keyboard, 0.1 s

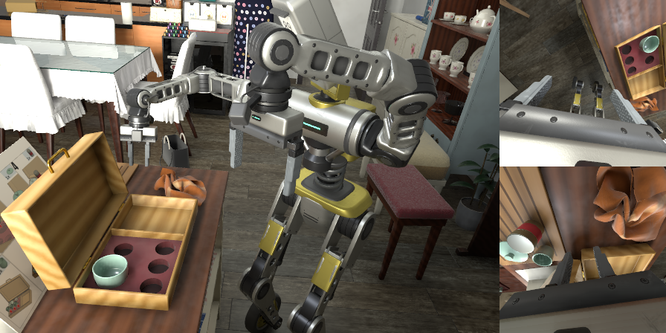R -330 607 1087, -1 97 -26, 100 3 8, 40. L 39 315 549, 0 100 0, -73 0 68, 110. Base. Camera 726, 3 48 87, 100 -6 0

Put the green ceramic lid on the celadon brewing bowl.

R> a29 f2 s2 k2 e8
